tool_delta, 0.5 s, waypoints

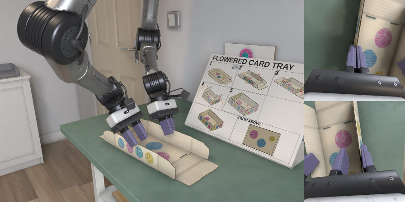R -55 355 736, 50 80 -34, -72 16 -67, 30. L 46 372 829, 25 86 -45, -73 -14 -67, 1. Base. Camera 417, -1 30 95, 100 3 0

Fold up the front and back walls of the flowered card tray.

R501515496500504500500 L500500500500500500499
